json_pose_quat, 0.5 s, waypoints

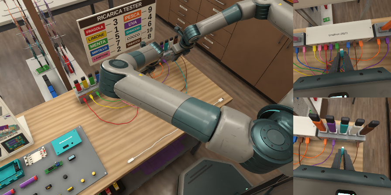R 732 -75 68, 39 -2 -92, -4 -100 1, 11. L 726 171 67, 38 3 -92, 6 -100 -1, 15. Base. Camera 83 579 876, 49 -34 -80, -56 -83 1
{"right": {"position": [0.732, -0.075, 0.068], "rotation": [0.007, 0.980, -0.019, 0.197], "gripper": 0.011}, "left": {"position": [0.726, 0.171, 0.067], "rotation": [0.011, -0.980, -0.029, -0.196], "gripper": 0.015}, "base": [0.000, 0.000, 0.000]}

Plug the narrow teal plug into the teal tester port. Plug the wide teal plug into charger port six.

{"right": {"position": [0.751, -0.073, 0.053], "rotation": [0.001, 0.980, 0.002, 0.200], "gripper": 0.000}, "left": {"position": [0.747, 0.167, 0.052], "rotation": [0.005, -0.980, -0.017, -0.201], "gripper": 0.000}}
